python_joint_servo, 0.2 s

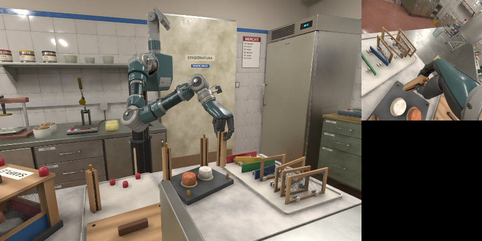R joints 19 36 -4 107 20 -89 34, 553 -326 206, 1 2 -100, 92 -39 0, 19, tips 14 29 124, 22 62 126, 5 63 125, -10 43 56, -22 42 51. Torso joints 892. Base. Camera 717 -1018 406, -43 88 -19, 90 44 -2
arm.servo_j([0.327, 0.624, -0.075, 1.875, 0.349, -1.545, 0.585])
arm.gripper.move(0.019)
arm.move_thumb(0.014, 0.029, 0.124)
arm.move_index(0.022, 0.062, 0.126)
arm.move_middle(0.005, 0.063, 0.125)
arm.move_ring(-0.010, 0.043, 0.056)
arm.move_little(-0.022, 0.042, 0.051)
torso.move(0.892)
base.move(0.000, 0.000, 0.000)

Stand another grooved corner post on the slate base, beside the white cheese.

arm.servo_j([0.374, 0.551, -0.149, 1.810, 0.236, -1.544, 0.663])
arm.gripper.move(0.004)
arm.move_thumb(0.017, 0.062, 0.110)
arm.move_index(0.020, 0.043, 0.118)
arm.move_middle(0.005, 0.047, 0.118)
arm.move_ring(-0.011, 0.043, 0.056)
arm.move_little(-0.021, 0.041, 0.051)
